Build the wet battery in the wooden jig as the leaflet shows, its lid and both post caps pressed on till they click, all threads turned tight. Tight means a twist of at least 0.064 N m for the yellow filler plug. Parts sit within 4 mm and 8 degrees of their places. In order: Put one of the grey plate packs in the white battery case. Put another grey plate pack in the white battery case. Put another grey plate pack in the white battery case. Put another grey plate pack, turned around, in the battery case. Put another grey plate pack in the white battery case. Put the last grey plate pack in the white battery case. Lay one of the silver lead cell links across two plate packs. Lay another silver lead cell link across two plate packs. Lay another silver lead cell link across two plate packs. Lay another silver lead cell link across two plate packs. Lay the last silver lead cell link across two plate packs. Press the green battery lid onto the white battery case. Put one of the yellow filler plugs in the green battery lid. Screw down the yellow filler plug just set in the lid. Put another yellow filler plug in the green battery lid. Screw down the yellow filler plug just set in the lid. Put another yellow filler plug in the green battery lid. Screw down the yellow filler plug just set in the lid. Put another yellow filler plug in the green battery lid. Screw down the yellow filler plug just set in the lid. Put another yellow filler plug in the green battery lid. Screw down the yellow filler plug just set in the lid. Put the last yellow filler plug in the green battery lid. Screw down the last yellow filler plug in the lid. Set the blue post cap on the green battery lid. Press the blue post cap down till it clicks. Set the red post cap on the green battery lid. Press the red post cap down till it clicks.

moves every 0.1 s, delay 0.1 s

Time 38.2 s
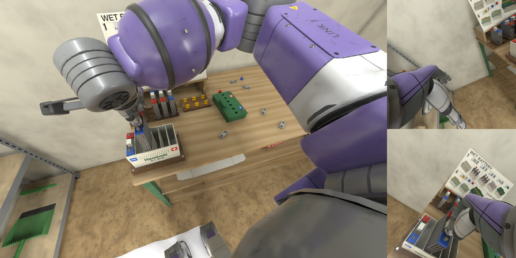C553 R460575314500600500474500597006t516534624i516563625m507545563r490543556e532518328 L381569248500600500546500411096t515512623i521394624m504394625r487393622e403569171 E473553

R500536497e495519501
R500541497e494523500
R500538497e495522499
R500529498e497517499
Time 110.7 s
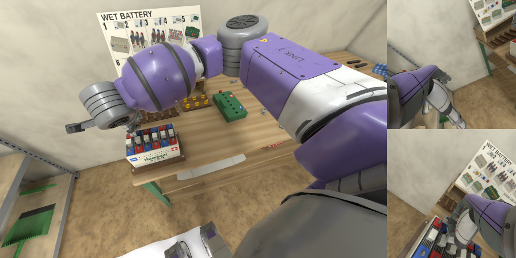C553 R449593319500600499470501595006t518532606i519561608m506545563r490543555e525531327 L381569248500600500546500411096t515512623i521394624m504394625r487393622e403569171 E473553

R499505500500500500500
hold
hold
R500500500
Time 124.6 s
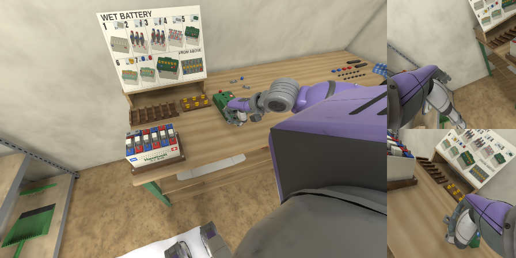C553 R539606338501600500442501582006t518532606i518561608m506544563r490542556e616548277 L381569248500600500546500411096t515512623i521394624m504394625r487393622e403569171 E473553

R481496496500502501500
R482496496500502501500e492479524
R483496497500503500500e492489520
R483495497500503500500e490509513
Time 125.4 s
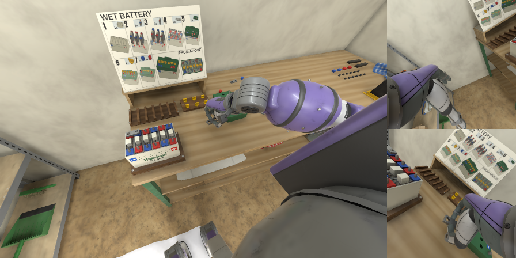C553 R517601334499600500451500587006t518532606i518561608m506544563r490542556e605558292 L381568248500600500546500411096t515512623i521394624m504394625r487393622e403569171 E473553

R445487490500506500500e433540529
R446487490500507500500e428531527
R446487489500507500500e426523522
R445488488500506500500e426515517
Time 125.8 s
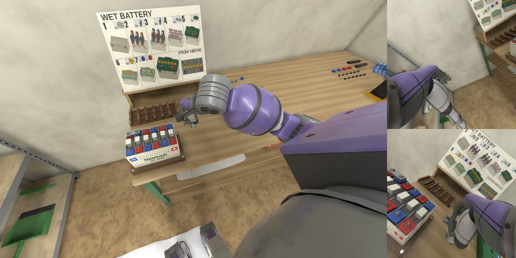C553 R494595330500600500459500591006t518532606i518561608m506544563r490542556e578577303 L381568248500600500546500411096t515512623i521394624m504394625r487393622e403569171 E473553

R445490489500506500500
R447494489500506500500
R452499490500505500500
R462505492500504500500
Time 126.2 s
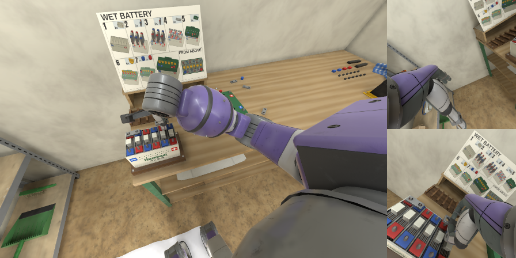C553 R471592325500600500467500595006t518532606i518561608m506544563r490542556e547582308 L381568248500600500546500411096t515512623i521394624m504394625r487393622e403569171 E473553

R474508495501503500500
R487508497
R495505499500501501500
hold
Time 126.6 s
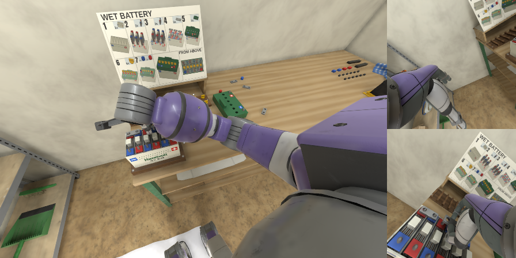C553 R462595323501600500471500596006t518532606i518561608m506544563r490542556e535582307 L381568248500600500546500411096t515512623i521394624m504394625r487393622e403569171 E473553

hold
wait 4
R500501500
R500503500500499500500
R501504499500498500500
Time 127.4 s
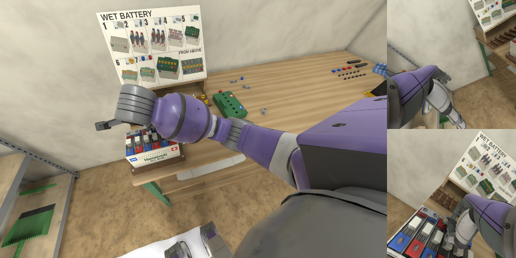C553 R462595323500600500471500596006t518532606i518561608m506544563r490542556e535583306 L381568248500600500546500411096t515512623i521394624m504394625r487393622e403569171 E473553

R501505499
R500506500500499500500
R500504500
hold
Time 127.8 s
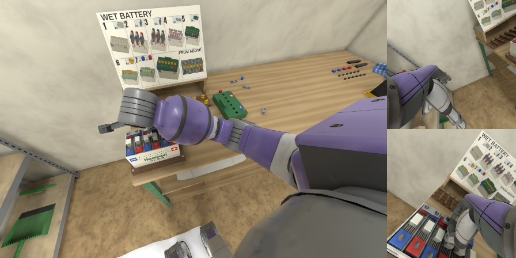C553 R462597323500600500469500595006t518532606i518561608m506544563r490542556e536584306 L381568248500600500546500411096t515512623i521394624m504394625r487393622e403569171 E473553

hold
Rt500502499m500501499r500501500
Rt500501500i500497499
Rt500499500i500501500m500499500r500499500
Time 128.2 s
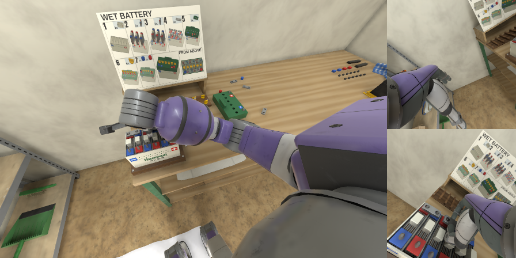C553 R462598323500600500469500595006t518532606i518561608m506545563r490543556e537584306 L381568248500600500546500411096t515512623i521394624m504394625r487393622e403569171 E473553

Rm500499501r500499500
Rt500498500i500502500
Rt500497500i500502500
Rt499495501i499506500m500499504r500499504
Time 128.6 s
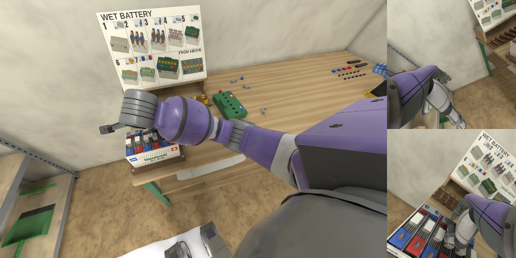C553 R462598323500600500469500595008t518530606i518562608m506544564r490542556e537584306 L381568248500600500546500411096t515512623i521394624m504394625r487393622e403569171 E473553

Rt499497500m500500506r500498506
Rm500500506r500498508
Rm500500506
Rm500500505r500500504
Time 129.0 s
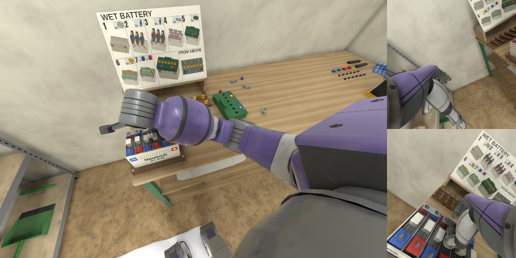C553 R462598323500600500469500595014t517527607i517568608m506544570r490540563e537584306 L381568248500600500546500411096t515512623i521394624m504394625r487393622e403569171 E473553

R500497500
R500493500
R500483500r500500501e495490509
R499472500e496470525
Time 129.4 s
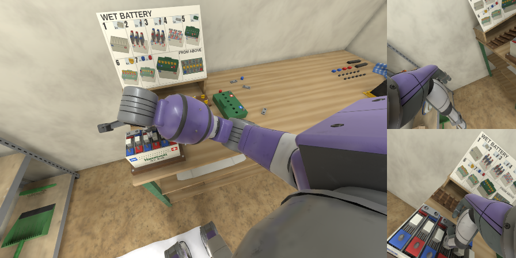C553 R462595323500600500469500595015t517527607i517568608m506544574r490540565e536583306 L381568248500600500546500411096t515512623i521394624m504394625r487393622e403569171 E473553

R499465501e500450538
R501464501e501443538
R502472500e501457525
R501482500e499474513
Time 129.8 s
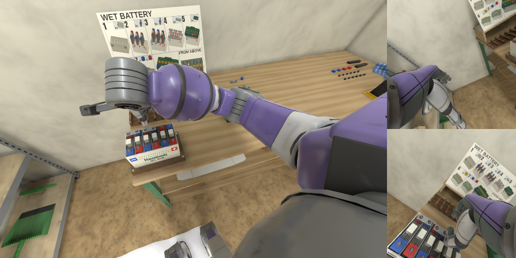C553 R462581323500600501469499595015t517527607i517568608m506544574r490540566e535566319 L381568248500600500546500411096t515512623i521394624m504394625r487393622e403569171 E473553

R500491500e499487505
hold
hold
hold
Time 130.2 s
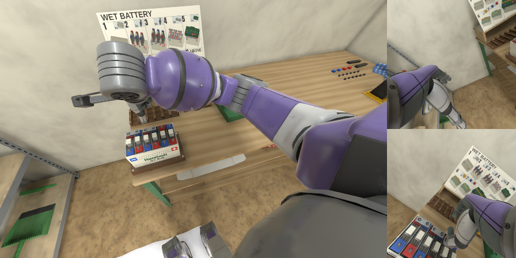C553 R462578323500600500469500595015t517527607i517568608m506544574r490540566e535558323 L381568248500600500546500411096t515512623i521394624m504394625r487393622e403569171 E473553

hold
B500499501
B500495504
R500500500 B499491507
B498486511
B498482514
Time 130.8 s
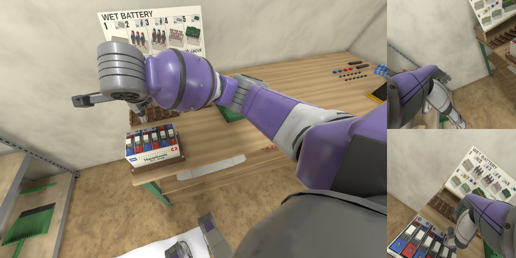C553 R462578323500600500469500595015t517527607i517568608m506544574r490540566e536559323 L381569248500600500546500411096t515512623i521394624m504394625r487393622e403569171 E473553

B498478517
B498475520
B498472522
B498469524
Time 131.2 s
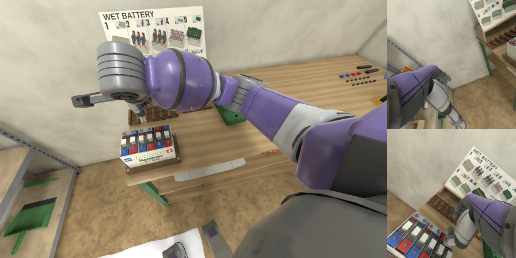C553 R462578323500600500469500595015t517527607i517568608m506544574r490540566e536559323 L381568248500600500546500411096t515512623i521394624m504394625r487393622e403569171 E473553

B498466527
B497465528
B497464529
B497462530
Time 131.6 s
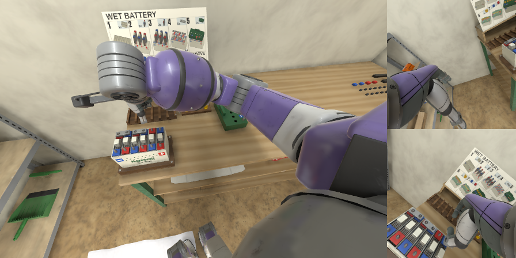C553 R462578323500600500469500595015t517527607i517568608m506544574r490540566e535559322 L381568248500600500546500411096t515512623i521394624m504394625r487393622e403569171 E473553

B498462530
B497461531
B497461531
B497463529
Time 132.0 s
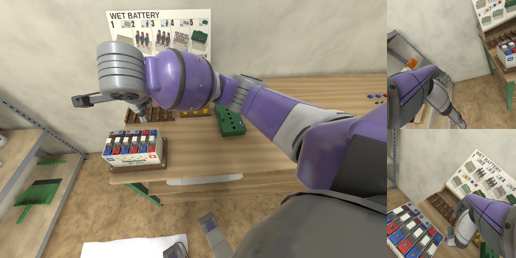C553 R462578323500600500469500595015t517527607i517568608m506544574r490540566e535559323 L381568248500600500546500411096t515512623i521394624m504394625r487393622e403569171 E473553

B498465527
B498467526
B498469525
B498471524
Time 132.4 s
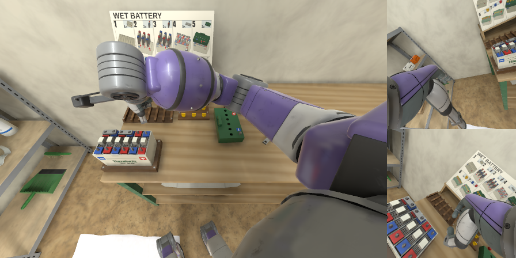C553 R462578323500600500469500595015t517527607i517568608m506544574r490540566e535559323 L381568248500600500546500411096t515512623i521394624m504394625r487393622e403569171 E473553

B498475521
B498478517
B498482514
B498485511
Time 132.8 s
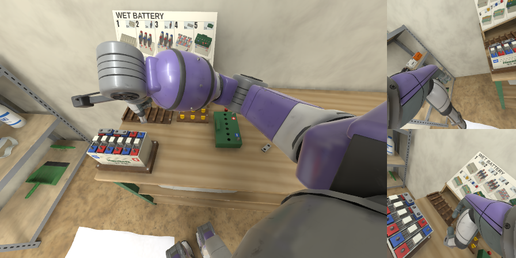C553 R462578323500600500469500595015t517527607i517568608m506544574r490540566e535559323 L381568248500600500546500411096t515512623i521394624m504394625r487393622e403569171 E473553

B499490508
B500494505
hold
hold
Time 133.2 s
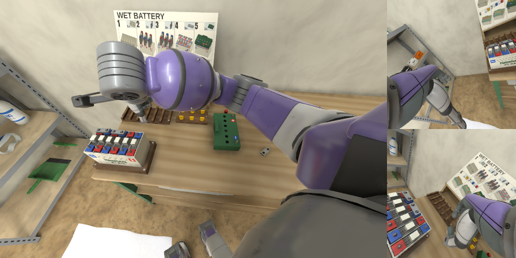C553 R462578323500600500469500595015t517527607i517568608m506544574r490540566e535559323 L381568248500600500546500411096t515512623i521394624m504394625r487393622e403569171 E473553

hold
hold
hold
hold
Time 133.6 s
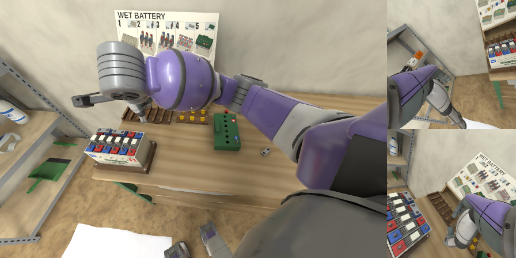C553 R462578323500600500469500595015t517527607i517568608m506544574r490540566e535559323 L381568248500600500546500411096t515512623i521394624m504394625r487393622e403569171 E473553

R501496500t500499500
R503492501e502491504
R509491503500499500500e511485507
R517493505500498500500e522482508
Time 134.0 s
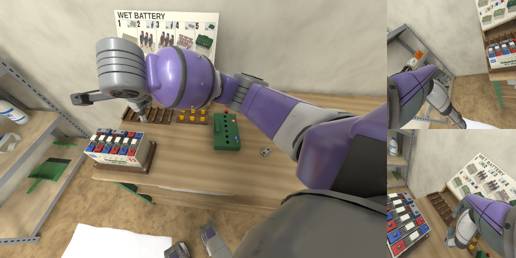C553 R462576323500600500469500595015t517526607i517568608m506544574r490540566e536557323 L381568248500600500546500411096t515512623i521394624m504394625r487393622e403569171 E473553

R528500508500497500500e539479509
R538508510500497500500e553477506
R545516512499496500500e562487498
R548520513499496500500e566496489
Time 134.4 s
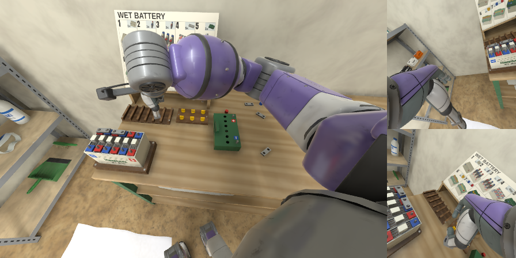C553 R473576326500600501466499594015t517526607i517568608m506544574r490540566e551549326 L381568248500600500546500411096t515512623i521394624m504394625r487393622e403569171 E473553

R549522513500496500500e565500481
R549520513500496500500e564499475
R550521513500496500500
R550521511500496500500
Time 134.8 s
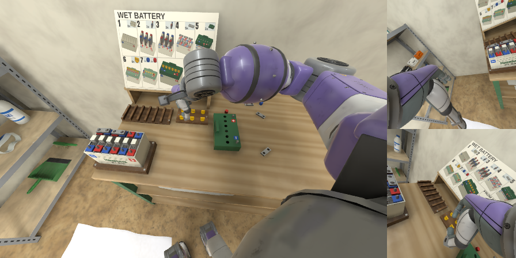C553 R494585332500600500460500592015t517526607i517568608m506544574r490540566e579547319 L381568248500600500546500411096t515512623i521394624m504394625r487393622e403569171 E473553

R550520509500496500500
R551521507500496500500
R550520503500496500500
R551520500500496500500
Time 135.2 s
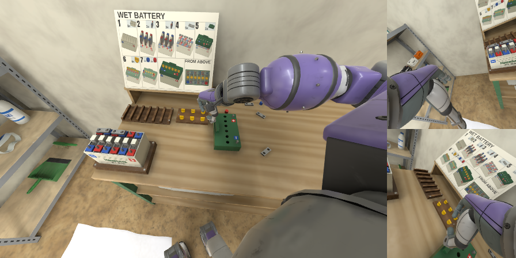C553 R516594335500600500454500589015t517526607i517568608m506544574r490540566e602540303 L381568248500600500546500411096t515512623i521394624m504394625r487393622e403569171 E473553

R550519498500497500500
R550520496500497500500
R550520494500496500500
R550520492500496500500
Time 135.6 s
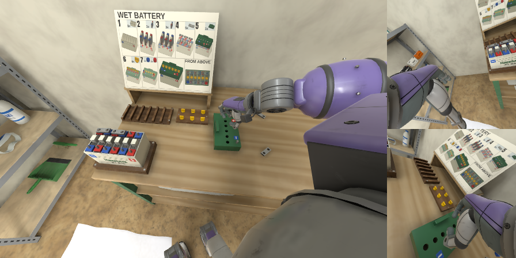C553 R538603335500600500450500586015t517526607i517568608m506544574r490540566e615525287 L381568248500600500546500411096t515512623i521394624m504394625r487393622e403569171 E473553

R550520492500496500500e508478475
R548520492500496500500
R549522492500496500500
R546524491499496500500
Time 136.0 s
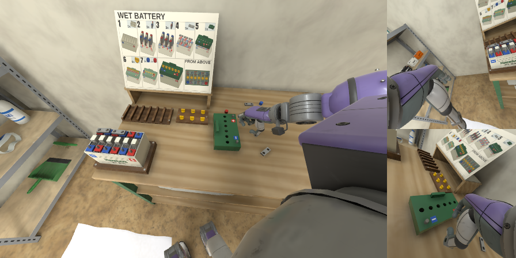C553 R559612331500600501444499583015t517526607i517568608m506544574r490540566e618516276 L381568248500600500546501411096t515512623i521394624m504394625r487393622e403569171 E473553

R536522493499497500500
R528521495500498500500
R515517497
R506511499
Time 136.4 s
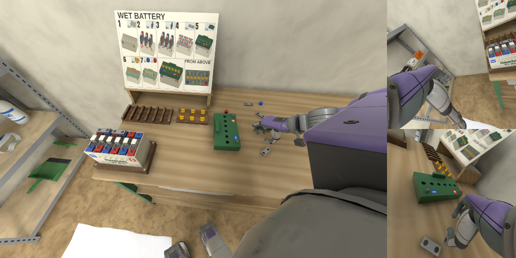C553 R575621328500600500440500580015t517526607i517568608m506544574r490540566e619516272 L381569248500600500546500411096t515512623i521394624m504394625r487393622e403569171 E473553

R501506500
R500502500
hold
hold
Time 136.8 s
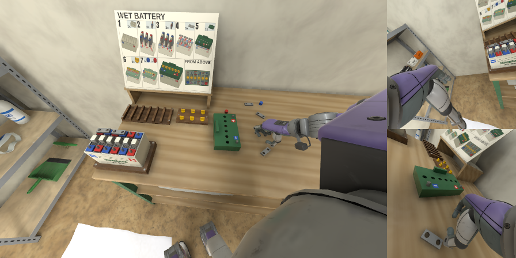C553 R577624328500600500440500580015t517526607i517568608m506544574r490540566e620519272 L381569248500600500546500411096t515512623i521394624m504394625r487393622e403569171 E473553

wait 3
R500500497
R501500494
R503500488500501500500
R504500482500502500500
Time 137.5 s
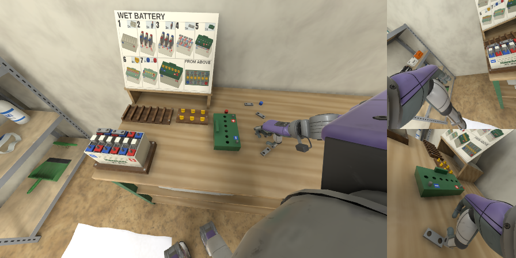C553 R577624326500600500440500580015t517526607i517568608m506544574r490540566e620519270 L381569248500600500546500411096t515512623i521394624m504394625r487393622e403569171 E473553

R503500479
R503500479499502500500
R502500485
R501500491
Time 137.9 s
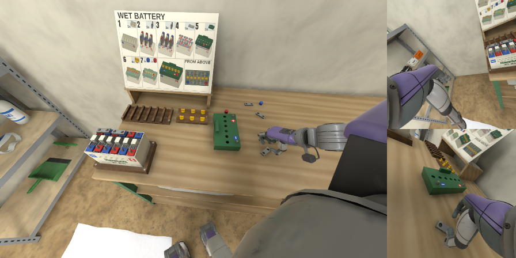C553 R579624317500600500443500582015t517526607i517568608m506544574r490540566e622519262 L381569248500600500546500411096t515512623i521394624m504394625r487393622e403569171 E473553

R501500496500500500500
R501500499
hold
hold
hold
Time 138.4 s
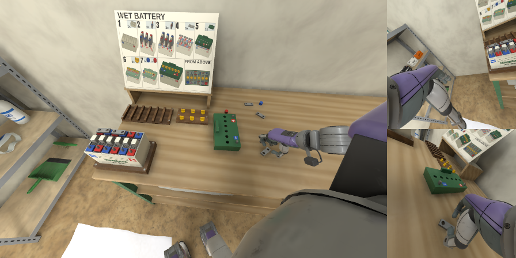C553 R579624316500600500443500582015t517526607i517568608m506544574r490540566e622519260 L381569248500600500546500411096t515512623i521394624m504394625r487393622e403569171 E473553

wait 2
R500507500
R500513500
R500516500
R499515500
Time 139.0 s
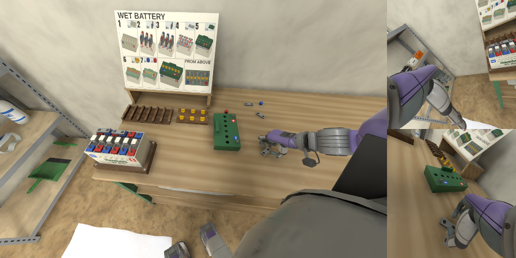C553 R579627316500600500443500582015t517526607i517568608m506544574r490540566e623521260 L381569248500600500546500411096t515512623i521394624m504394625r487393622e403569171 E473553

R499509500
R500503500
hold
hold
Rt500505500i500495500
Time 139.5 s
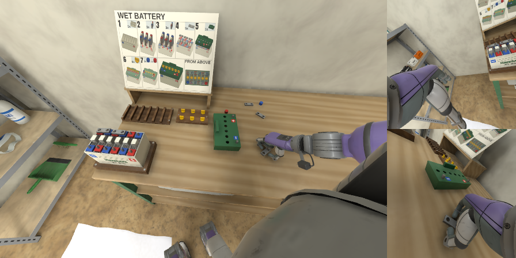C553 R579631316500600500443500582015t517526607i517568608m506544574r490540566e623525260 L381569248500600500546500411096t515512623i521394624m504394625r487393622e403569171 E473553

hold
hold
Ri501495500
Rt500501500i500495500
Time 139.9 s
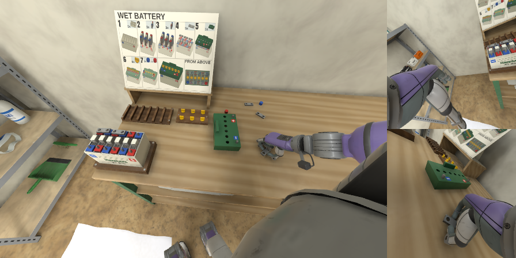C553 R579631316500600500443500582008t517530607i518563608m506544574r490540566e623525260 L381569248500600500546500411096t515512623i521394624m504394625r487393622e403569171 E473553

Rt500502500
Rt500499499i500500499
Rt501502498i501498498m500500498r500500498
Rt501503498i501497498m500500497r500500497
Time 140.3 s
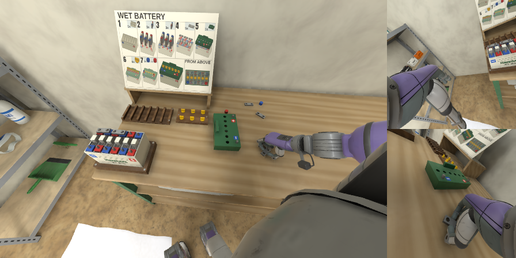C553 R579631316500600500443500582007t517530606i518561608m506544574r490540566e623525260 L381569248500600500546500411096t515512623i521394624m504394625r487393622e403569171 E473553

Rm500500497
Rt500504499i500495499m500500497r500500497
R500501500m500500497r500500497
Rm500500497
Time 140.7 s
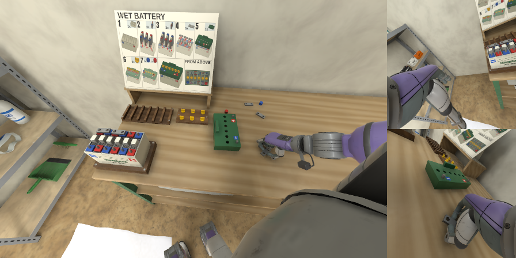C553 R579631316500600500443500582006t518532606i518561607m506544570r490540562e623525260 L381569248500600500546500411096t515512623i521394624m504394625r487393622e403569171 E473553

Rm500500497r500500497
hold
R500501500m500500497r500501497
hold
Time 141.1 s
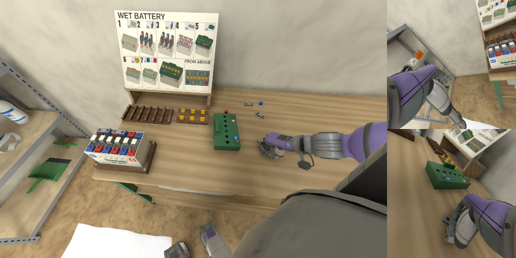C553 R579631316500600500443500582006t518532606i518561607m506544567r490540559e623526260 L381569248500600500546500411096t515512623i521394624m504394625r487393622e403569171 E473553

Ri501495498m500500497r500501498
hold
R500498500
R499495500m500501499r500501499
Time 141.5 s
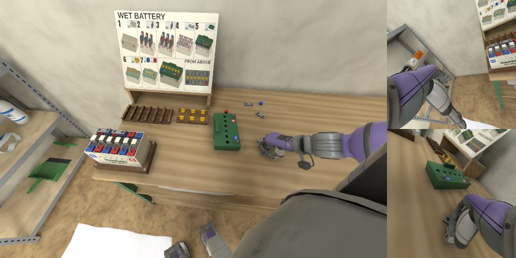C553 R579631316500600500443500582006t518532606i518561608m506544563r490541557e623526260 L381569248500600500546500411096t515512623i521394624m504394625r487393622e403569171 E473553

R495489503500501500500
R489482507500502500500
R479478511500504500500
R468477516500506500500
